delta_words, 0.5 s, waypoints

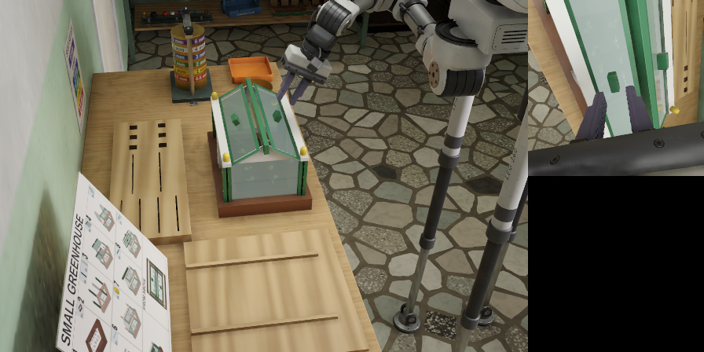R 66 785 1343, -45 89 -7, -88 -46 -14, 26. Base. Camera 1013, 1 61 79, 100 -1 0

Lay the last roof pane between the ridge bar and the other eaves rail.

R up 74 tipaway 3 tipright 20 open 34 B500500500
